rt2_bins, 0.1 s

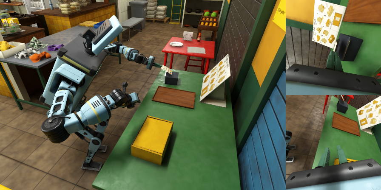R 474 -254 174, 35 69 -63, 87 1 50, 24. L 630 331 142, 96 -15 -25, -25 3 -97, 0. Base. Camera 570 -1088 810, -6 82 -57, 100 8 1

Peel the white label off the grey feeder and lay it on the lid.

0 128 128 128 128 128 128 199 128 128 128 128 128 128 254 127 124 127
